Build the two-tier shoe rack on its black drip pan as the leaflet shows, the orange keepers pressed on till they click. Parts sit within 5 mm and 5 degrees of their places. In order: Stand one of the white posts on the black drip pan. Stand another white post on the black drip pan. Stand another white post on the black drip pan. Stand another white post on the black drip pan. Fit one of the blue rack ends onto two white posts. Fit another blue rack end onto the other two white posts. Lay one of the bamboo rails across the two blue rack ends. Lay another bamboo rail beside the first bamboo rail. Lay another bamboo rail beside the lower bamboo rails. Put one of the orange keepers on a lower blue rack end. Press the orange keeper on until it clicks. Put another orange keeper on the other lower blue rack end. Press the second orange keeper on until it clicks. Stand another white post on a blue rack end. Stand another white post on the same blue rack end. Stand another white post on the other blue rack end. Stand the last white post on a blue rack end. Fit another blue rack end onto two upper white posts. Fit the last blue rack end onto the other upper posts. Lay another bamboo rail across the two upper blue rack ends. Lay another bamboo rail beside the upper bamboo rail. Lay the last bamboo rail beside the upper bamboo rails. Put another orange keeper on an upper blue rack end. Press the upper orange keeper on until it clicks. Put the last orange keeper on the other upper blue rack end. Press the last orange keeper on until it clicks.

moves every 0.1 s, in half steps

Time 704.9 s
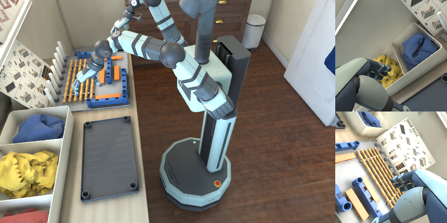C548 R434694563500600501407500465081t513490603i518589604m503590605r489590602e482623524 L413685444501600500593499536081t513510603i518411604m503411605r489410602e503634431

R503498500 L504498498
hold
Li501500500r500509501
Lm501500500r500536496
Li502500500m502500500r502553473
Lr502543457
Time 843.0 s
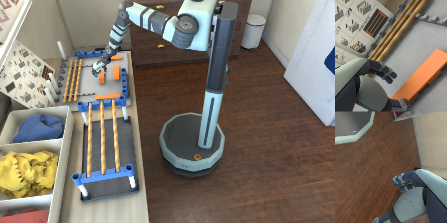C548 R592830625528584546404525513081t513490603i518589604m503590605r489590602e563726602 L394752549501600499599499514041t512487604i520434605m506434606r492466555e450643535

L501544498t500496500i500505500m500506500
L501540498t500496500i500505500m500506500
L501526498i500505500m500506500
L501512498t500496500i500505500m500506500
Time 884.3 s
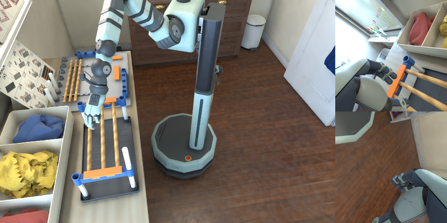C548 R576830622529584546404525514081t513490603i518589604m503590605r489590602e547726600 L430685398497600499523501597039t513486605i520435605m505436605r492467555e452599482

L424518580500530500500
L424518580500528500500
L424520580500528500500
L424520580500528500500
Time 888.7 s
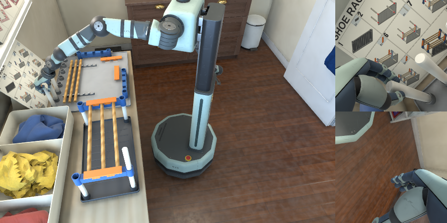C548 R576830622529584546404525514081t513490603i518589604m503590605r489590602e547727600 L339727487501600500599499517014t513474604i520448605m505447605r492466551e424646504

L503430500r500500498
L505420497t501490497r500500498
L510412488500496500500r500499498
L515404479500492500500i499505498e518440507
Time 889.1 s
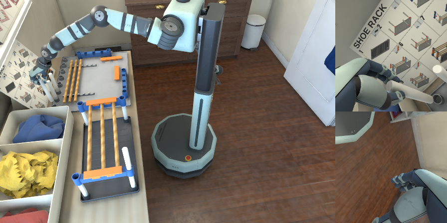C548 R576830622529584546404525514081t513490603i518589604m503590605r489590602e547727600 L340711485501600500598499519014t513473604i520448605m505447605r492466549e426635505

L521398468500488500500r500499499
L526396459500486500500m500506498r500499499
L533400447500484500500
L538408438500482500500
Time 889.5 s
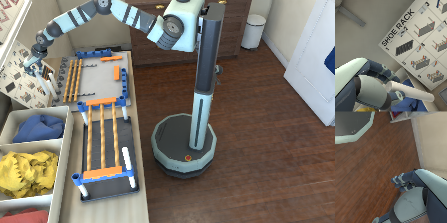C548 R576830622529584546404525514081t513490603i518589604m503590605r489590602e547726600 L345690476501600500596499529013t513473604i520448605m506447605r492465547e432621505

L544420428500482500500
L549434419501484498500
L553448411501484498500
L554460407500484500500
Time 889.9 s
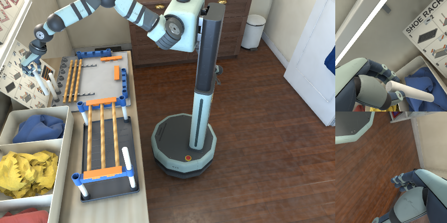C548 R576830622529584546404525514081t513490603i518589604m503590605r489590602e547726600 L355678459501600501592499540013t513473604i520448605m506447605r492465547e438611499

L555472403500484500500
L558480402500484500500
L559486401500484500500
L559488401499486502500
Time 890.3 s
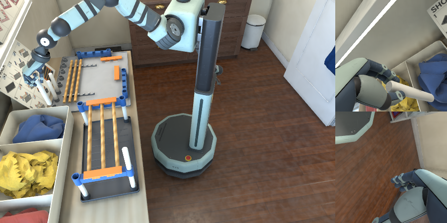C548 R576830622529584546404525514081t513490603i518589604m503590605r489590602e547726600 L367674438501600501586499550013t513473604i520448605m506447605r492465547e443606491

L559492401498486499500
L559496401500484500500
L559502401500484500500e510506451
L559506401500484500500
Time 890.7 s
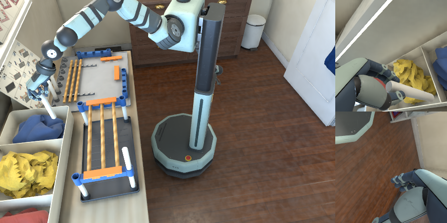C548 R576830622529584546404525514081t513490603i518589604m503590605r489590602e547726600 L378674418501600501581499559013t513473604i520448605m506448605r492465547e446605481

L558508402500484500500
L559508404500484500500
L560508402499486502500
L560508402499486502500
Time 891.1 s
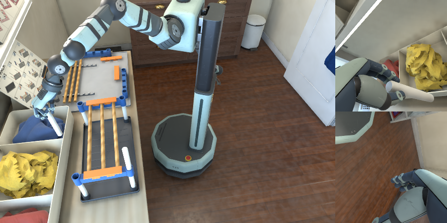C548 R576830622529584546404525514081t513490603i518589604m503590605r489590602e547727600 L390676397500600501574499568013t513473604i520448605m506448605r492465547e449608469

L558508402500484500500
L558510402500484500500
L558510402500484500500
L558510402500484500500
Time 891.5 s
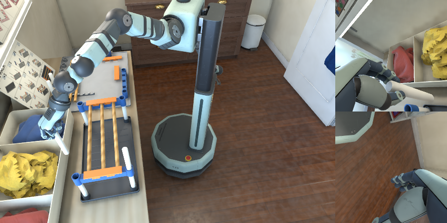C548 R576830622529584546404525514081t513490603i518589604m503590605r489590602e547727600 L402679376501600502566498575013t513473604i520448605m506448605r492465547e455614455

L554508407500486500500
L553508414499488502500
L541506435499490502500
L527504458500492500500
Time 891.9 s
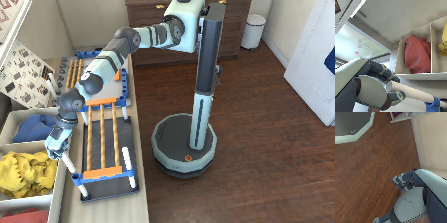C548 R576830622529584546404525514081t513490603i518589604m503590605r489590602e547727600 L411681361500600502560498580013t513473604i520448605m506448605r492465547e462625442

L514500480498496499500
hold
hold
hold
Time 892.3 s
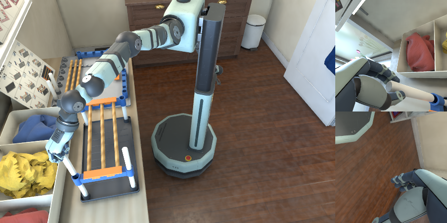C548 R576830622529584546404525514081t513490603i518589604m503590605r489590602e547727600 L412681358501600501558499581013t513473604i520448605m506448605r492465547e463628440

hold
hold
L499504507496498499500
L498510512491498498500
L498510512
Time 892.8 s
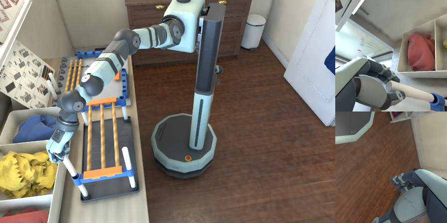C548 R576830622529584546404525514081t513490603i518589604m503590605r489590602e547727600 L412682359501600499558500582013t513473604i520448605m506448605r492465547e461626442

L501510508
L502520504
L503532503
L502536501
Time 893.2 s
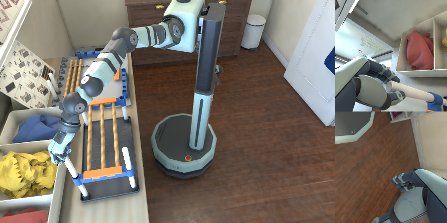C548 R576830622529584546404525514081t513490603i518589604m503590605r489590602e547727600 L412687360501600498558501582013t513473604i520448605m506448605r492465547e460626443

L500532503498500499500
L500520503
hold
L503498503t502490497m499507497r500499499
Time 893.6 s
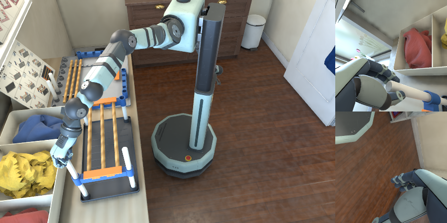C548 R576830622529584546404525514081t513490603i518589604m503590605r489590602e547727600 L412691360502600497558501582013t513473604i520448605m506448605r492465547e459628443

hold
Lt501492498i500503499m500505498
Lt500497500i500501500m500501500r500501500
L500496503t499500500i500499500m501499500r500501501
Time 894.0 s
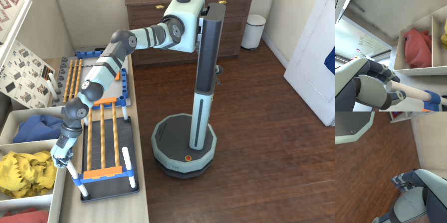C548 R576830622529584546404525514081t513490603i518589604m503590605r489590602e547727600 L412691360502600497558501582014t514474605i520447605m505448605r492464547e459628443

L500494503t499500500m500499500
L500490503t499501500i500499500m500499500
L502476501i500499500m500499500
L502462504t500503500i500497500m500497500
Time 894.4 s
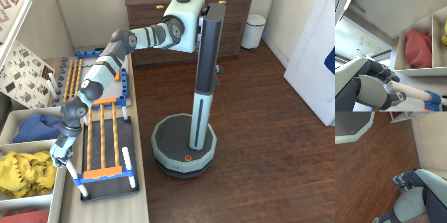C548 R576830622529584546404525514081t513490603i518589604m503590605r489590602e547727600 L412689360502600497558501582017t513476605i520446605m505446606r492465547e459627443

L497456510t500506500i500494500m500493500r500501502
L491460521500498500500t500509500i500490500m500490500r500501504
L478478539500496500500t499508500i500493500r500501505
L463498560500494500500i500496500r500501505
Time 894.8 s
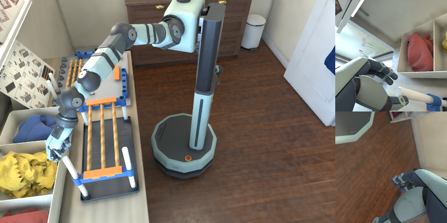C548 R576830622529584546404525514081t513490603i518589604m503590605r489590602e547727600 L410682363502600497556501583034t513484605i520437605m505436606r492466551e458622446

L451522579502490501500
L444536589502490501500r500500502e441488568
L443544591502490501500
L443546591502490501500r500500501
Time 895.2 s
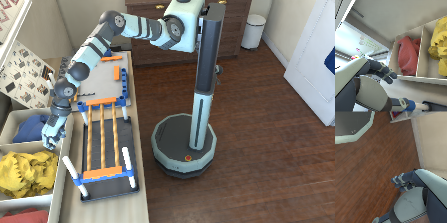C548 R576830622529584546404525514081t513490603i518589604m503590605r489590602e547727600 L399689380501600498551501586038t512486605i520436605m505435606r492466555e447618460

L446544587502490501500
L451540581502490501500
L460532563502492501500
L473522545500494500500
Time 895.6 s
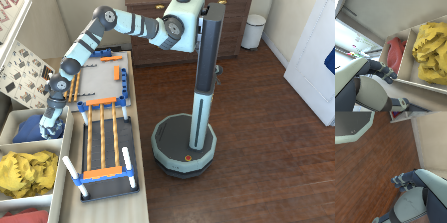C548 R576830622529584546404525514081t513490603i518589604m503590605r489590602e547727600 L388698396500600499545501589038t512486605i520436605m505435606r492466555e439620471

L488510524
hold
hold
hold
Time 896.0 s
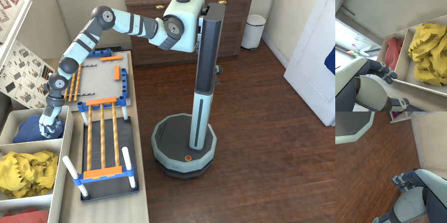C548 R576830622529584546404525514081t513490603i518589604m503590605r489590602e547727600 L386699399501600499543501590038t512486605i520436605m505435606r492466555e437621473

hold
hold
L503496503
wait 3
B501498496
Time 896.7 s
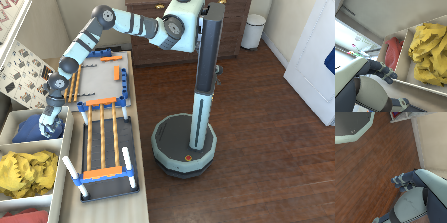C548 R576830622529584546404525514081t513490603i518589604m503590605r489590602e547727600 L386699399501600499543501590038t512486605i520436605m505435606r492466555e437620474

B503493483
B506486465
B508480449
B510475437
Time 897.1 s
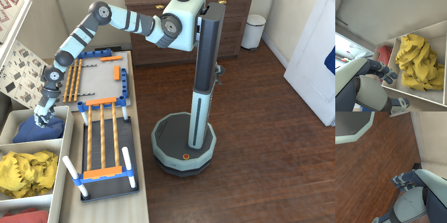C548 R580830622532584544405525521081t513490603i518589604m503590605r489590602e551727604 L377699411500600499549500587038t512486605i520436605m505435606r492466555e431620487

B511472431
B511472432
B510475439
B508481452
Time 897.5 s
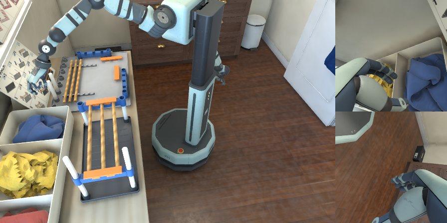C548 R595830624540584536412525540081t513490603i518589604m503590605r489590602e561727611 L351699462500600498567501575038t512486605i520436605m505435606r492466555e421620519

R501500496 L504500493502500501500 B505488467
B502495485
hold
hold
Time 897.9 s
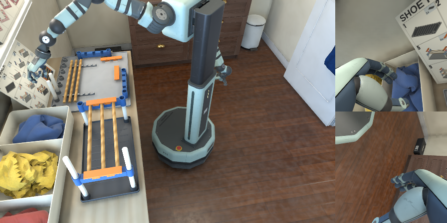C548 R599830623542584533414525545081t513490603i518589604m503590605r489590602e564726612 L346699476500600499571501571038t512486605i520436605m505435606r492466555e419620529

hold
hold
hold
hold
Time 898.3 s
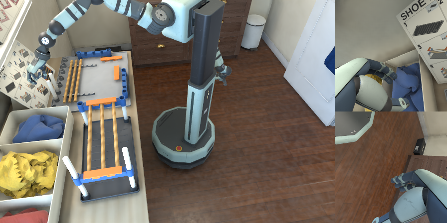C548 R598830623542584534414525545081t513490603i518589604m503590605r489590602e564727612 L346699475500600499571501571038t512486605i520436605m505435606r492466555e419620528

hold
hold
L497506519500498500500
L491516542500496500500
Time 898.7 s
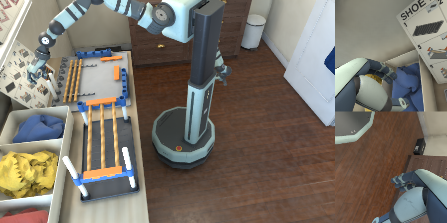C548 R599830623542584534414525545081t513490603i518589604m503590605r489590602e564727612 L346699475500600499571501571038t512486605i520436605m505435606r492466555e419621529

L486524567500494500500
L482532581500492500500
L480538590502490501500
L479540591502490501500
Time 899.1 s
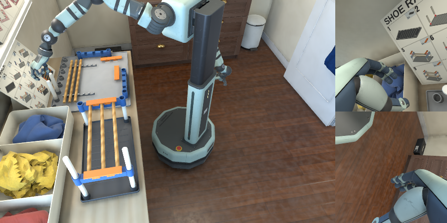C548 R599830623542584533414525545081t513490603i518589604m503590605r489590602e564727612 L341706492500600499566501575038t512486605i520436605m505435606r492466555e417625538

L479538591500490500500
L480538590501490498500
L483536587503490500500
L483532580502492501500
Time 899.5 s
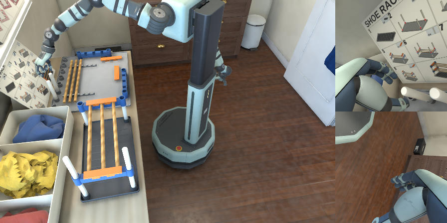C548 R599830623542584534414525545081t513490603i518589604m503590605r489590602e564727612 L336715510500600500561500579038t512486605i520436605m505435606r492466555e415633547

L487524562500494500500
L493518543500496500500
L496508523
hold
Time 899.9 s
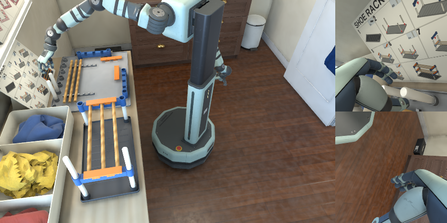C548 R599830623542584533414525545081t513490603i518589604m503590605r489590602e564727612 L334719520500600500558500581038t512486605i520436605m505435606r492466555e414639551

hold
hold
L503498500
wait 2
L503498497
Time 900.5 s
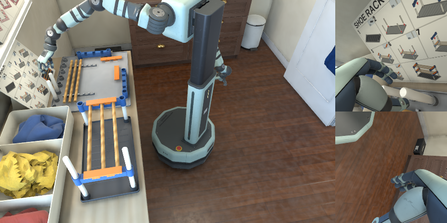C548 R599830623542584534414525545081t513490603i518589604m503590605r489590602e564727612 L334719520500600500558500581038t512486605i520436605m505435606r492466555e414639551

hold
hold
hold
L505510497500498500500t500497500i500502500m500502500
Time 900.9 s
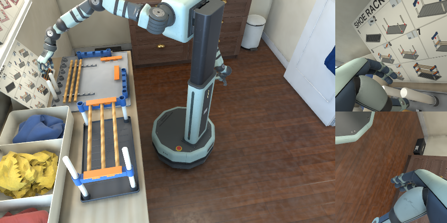C548 R599830623542584534414525545081t513490603i518589604m503590605r489590602e564727612 L334719519500600500558500581038t512486605i520436605m505435606r492466555e414639551

L506522492498496499500t500494500i500505500m500506500
L505536494t500494500
L503540500t500494500i500505500m500506500
L503538500t500494500i500505500m500506500
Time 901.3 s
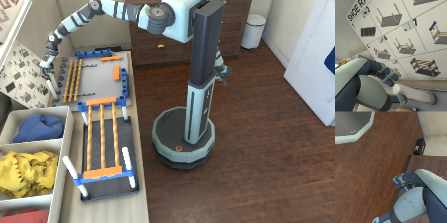C548 R599830623542584534414525545081t513490603i518589604m503590605r489590602e564727612 L334727518501600499557500582025t513479605i520442605m505442606r492466555e413644550

L503526500t500495500i500505500m500506500
L503514500t500495499i500505500m500506499
Lt500494499i500505500m500506499
Lt500499500i500505500m500503500
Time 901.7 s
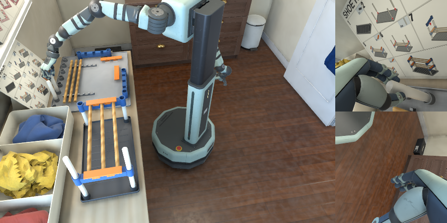C548 R599830623542584534414525545081t513490603i518589604m503590605r489590602e564727612 L334730518501600499557500582015t513475605i520447606m505448605r492466555e413647550

Lt500497499i500501499m500501499
Lt501492498i499502499m500502499r500500499
Lt501487496i499503499m500504498r500500497
Li499505499m500505498
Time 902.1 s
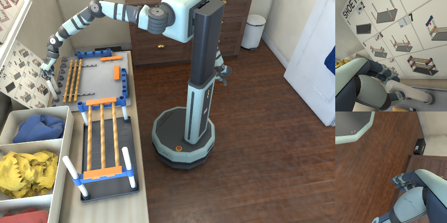C548 R599830623542584534414525545081t513490603i518589604m503590605r489590602e564727612 L334730518501600499557500582014t513474604i520447605m505448605r492466553e413647550

Li499506498m500506497r500500498
L503492500i499507498r500500498
L503474500m499506498r500500498
L503450500t501489497i499506498r500500498
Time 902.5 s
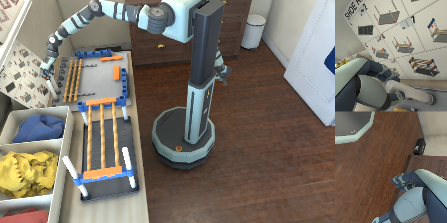C548 R599830623542584534414525545081t513490603i518589604m503590605r489590602e564727612 L334728518501600499557500582013t513474604i520448605m505448605r492466551e413646550

L506432499500498500500
L514424496500496500500r500500498
L534432484500488500500
L556446473500478500500
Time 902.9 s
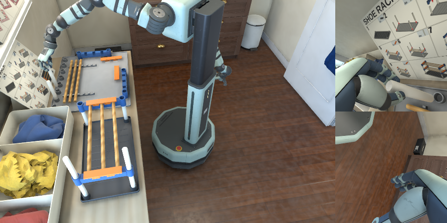C548 R599830623542584534414525545081t513490603i518589604m503590605r489590602e564727612 L338713516501600500552500586013t513474604i520448605m505449605r492466549e416634551

L576458462500468500500r500499499e527440515
L589464455500464500500
L596466453498462499500
L598466451498460499500r500499499
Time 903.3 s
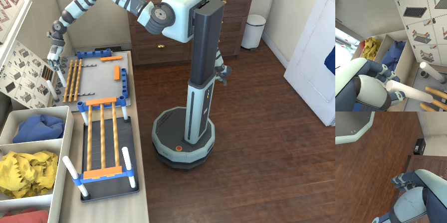C548 R599830623542584534414525545081t513490603i518589604m503590605r489590602e564727612 L356706507501600500528500596013t513474604i520448605m505449605r492465548e422621553

L596468453500460500500
L596470453500460500500
L596468453501462498500
L596466450500462497500
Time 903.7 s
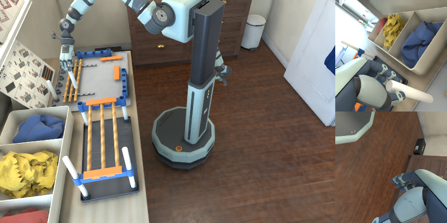C548 R599830623542584534414525545081t513490603i518589604m503590605r489590602e564727612 L376700497500600500500500600013t513474604i520448605m505449605r492465547e428610550

L596466450498460499500e530460489
L598468451500460500500e530464489
L596468453500460500500e531464481
L596470453500460500500
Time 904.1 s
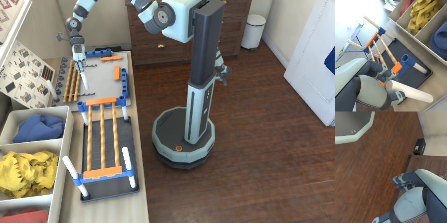C548 R599830623542584534414525545081t513490603i518589604m503590605r489590602e564727612 L393694489500600500475500597013t513474604i520448605m505449605r492465547e435602547

L596468453500462500500
L598470451500462500500
L598468451498460499500
L596468453500460497500t500488497r499499500
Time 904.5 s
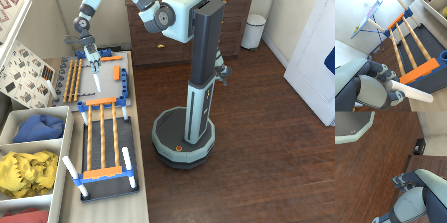C548 R599830623542584534414525545081t513490603i518589604m503590605r489590602e564727612 L416687478500600500446500584013t513474604i520448605m505449605r492464547e442595541

L596468453501460498500
L595472451500462500500
L594476453500462500500
L587482458500466500500e505496488
